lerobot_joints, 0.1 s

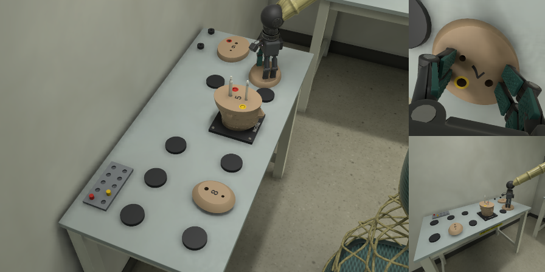R joints 129 57 28 106 104 59 4, 684 -448 836, 0 0 -100, 50 -87 0, 71. Torso joints 599. Base. Camera 482 945 1932, 21 -65 -73, -95 -31 0
{"j1.pos": 129.1, "j2.pos": 57.3, "j3.pos": 27.8, "j4.pos": 106.3, "j5.pos": 103.7, "j6.pos": 59.0, "j7.pos": 4.0, "grip.pos": 64, "t1.pos": 598.6, "forward.pos": 0.0, "left.pos": 0.0, "turn_left.pos": 0.0}

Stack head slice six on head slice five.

{"j1.pos": 128.6, "j2.pos": 57.0, "j3.pos": 27.8, "j4.pos": 106.1, "j5.pos": 103.7, "j6.pos": 58.7, "j7.pos": 3.9, "grip.pos": 63, "t1.pos": 598.1, "forward.pos": 0.0, "left.pos": 0.0, "turn_left.pos": 0.0}
